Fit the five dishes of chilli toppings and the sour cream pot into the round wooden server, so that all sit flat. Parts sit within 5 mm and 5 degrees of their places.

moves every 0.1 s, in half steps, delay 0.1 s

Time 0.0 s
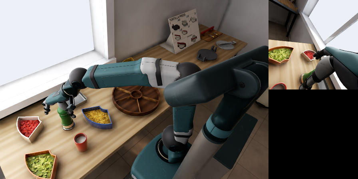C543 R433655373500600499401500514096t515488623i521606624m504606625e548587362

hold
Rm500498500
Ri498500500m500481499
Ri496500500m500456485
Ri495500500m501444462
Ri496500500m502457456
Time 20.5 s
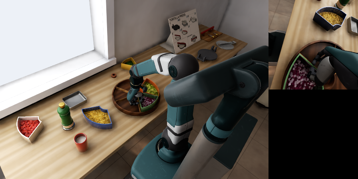C543 R523701435559580511421560486001t518534606i520555607m507545563e549588376

Rt500505497i500497500
R500498500t500502499i500499500
R500496500t500499500i500501500
Rt500497500i500503500
Rt500495499i500505500
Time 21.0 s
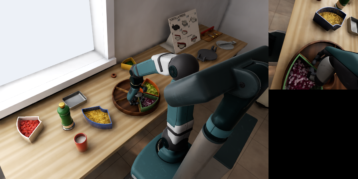C543 R523701435559580511421560486002t518533608i519556608m507545563e549588376

Rt500493499i499509500m500499505
Rt499494499m500499506
Rt499500500i498505500m500500506
R500496500m500500506
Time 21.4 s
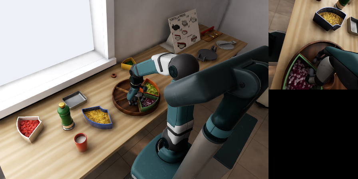C543 R523700435559580511421560486013t518526606i519564608m507544568e549588376

R500478500t500503500i499500500m500500505
R498454498m500499504
R491430493504496502500t500501500
R476424482508490505500i500501500
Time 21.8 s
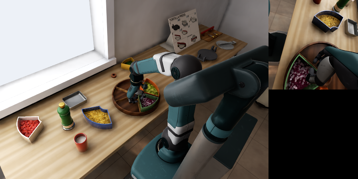C543 R523694435559580511421560486010t518529606i518565608m507543573e551587373

R446446461515476510500
R415476441521462514500t500499500
R398498430519456516500
R393506425513454511500i500501500
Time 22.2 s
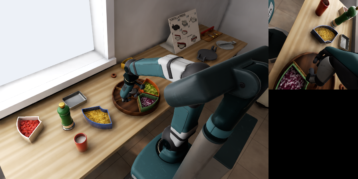C543 R510685427548582531420556477011t518529607i518566608m507543574e557586362

R389508425507452507500
R387510423504452502500t500499500
R385510420502452500500
R389512423502454500500t500499500i500501500
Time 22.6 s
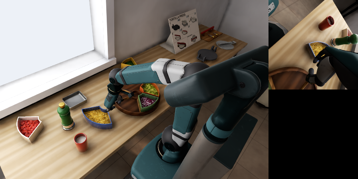C543 R487686414531582549430554454012t518528607i517566608m507543574e556586362

R397510428504456502500
R408508433504460504500t500499500
R427506445504468504500
R446506459504478504500
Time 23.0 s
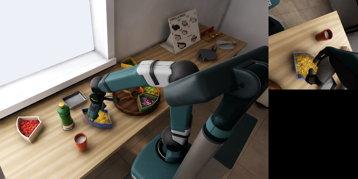C543 R467687401514581557446555436013t518527607i517567608m507543574e547587365

R465506472502486504500
R480504482502492502500
R491502491
R496500496500498500500
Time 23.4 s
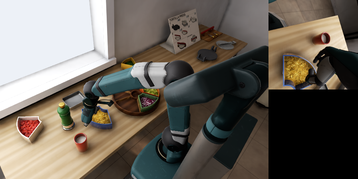C543 R460688396508580559451555432014t518527607i517567608m507543574e542588365

hold
hold
R492514503496500483500
R485528505491500467500
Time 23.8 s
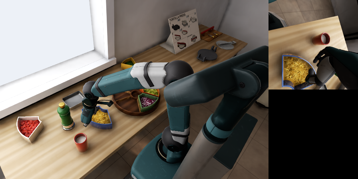C543 R460688396508580559452555432014t518527607i517567608m507543574e542588365

R483546506489500465500
R489556505493500473500
R496556502
R498552500498500496500
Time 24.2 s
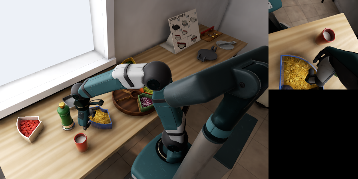C543 R458698397526580554465560428014t518527607i517567608m507543574e526593369

R500536500
R502524500
R500512500
hold
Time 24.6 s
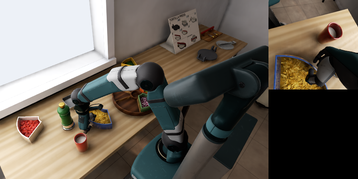C543 R458705397526580554465560428014t518527607i517567608m507543574e521595371

R500500500
hold
Rt500505500i500495500
hold
Ri500495500
Ri501495500
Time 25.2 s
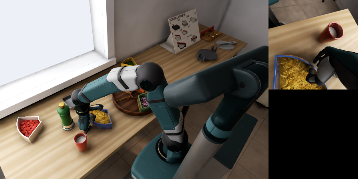C543 R458705397526580554465560428009t518530607i518564608m507543574e521595371

Rt500501500i501495500
Rt500502500i501495500
Rt500497500i501495500
Ri500495500
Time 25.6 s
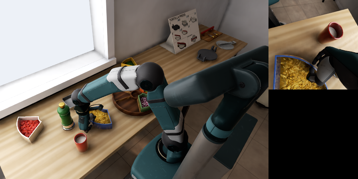C543 R458705397526580554465560428004t518532607i519559608m507543574e521595371

Ri500495500
Rt500502499i500499499
Rt500505499i500498498m500500499
Rt500505498m500500497
R500498500t501505498i501497498
